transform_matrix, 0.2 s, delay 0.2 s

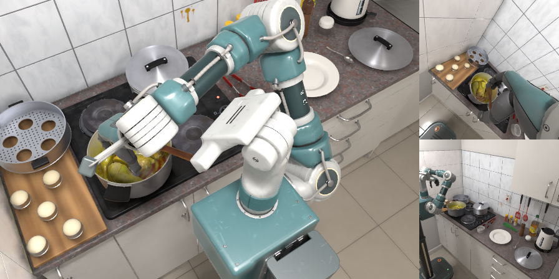R 259 184 433, 0 0 -100, 98 19 0, 62, tips 15 7 124, 24 82 125, 6 86 125, -10 40 66, -22 39 60. Base. Camera -182 248 1084, 49 -30 -82, -52 -85 -1
matrix: -0.194 0.981 -0.002 0.259 0.981 0.194 -0.001 0.184 -0.001 -0.002 -1.000 0.433; gripper: 0.062; thumb: 0.015 0.007 0.124; index: 0.024 0.082 0.125; middle: 0.006 0.086 0.125; ring: -0.010 0.040 0.066; little: -0.022 0.039 0.060
base: 0.000 0.000 0.000

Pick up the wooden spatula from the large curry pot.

matrix: -0.415 0.910 0.001 0.324 0.910 0.415 -0.004 0.119 -0.004 0.000 -1.000 0.383; gripper: 0.041; thumb: 0.015 0.017 0.125; index: 0.024 0.074 0.125; middle: 0.006 0.074 0.125; little: -0.021 0.039 0.060
